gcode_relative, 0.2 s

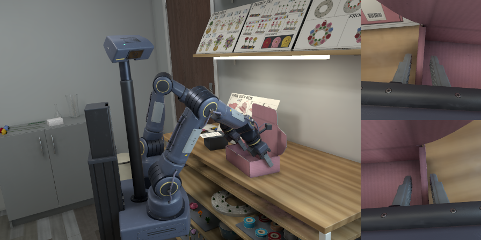R 534 -125 52, 50 4 -86, 7 -100 0, 30. L 520 107 54, 53 3 -85, 6 -100 0, 30. Base. Camera -84 -1265 579, 20 95 -24, 97 -23 -8

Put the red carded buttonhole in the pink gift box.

T1 G91 G1 X0.6 Y-0.4 Z8.9
T2 G91 G1 X-0.1 Y0.0 Z9.0
